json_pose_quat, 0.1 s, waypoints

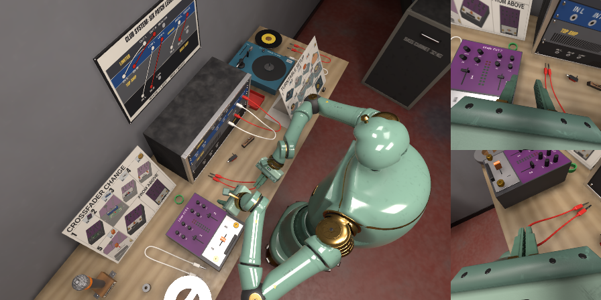R 378 128 122, 17 68 -71, 97 -24 1, 3. L 462 275 196, 65 -1 -76, -1 -100 0, 36. Base. Camera 264 568 1298, 25 -39 -89, -84 -54 0
{"right": {"position": [0.378, 0.128, 0.122], "rotation": [0.230, -0.728, -0.573, -0.299], "gripper": 0.003}, "left": {"position": [0.462, 0.275, 0.196], "rotation": [0.001, 0.937, -0.007, 0.348], "gripper": 0.036}, "base": [0.000, 0.000, 0.000]}

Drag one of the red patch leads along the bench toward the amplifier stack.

{"right": {"position": [0.356, 0.126, 0.082], "rotation": [0.227, -0.722, -0.585, -0.291], "gripper": 0.000}, "left": {"position": [0.462, 0.274, 0.196]}}
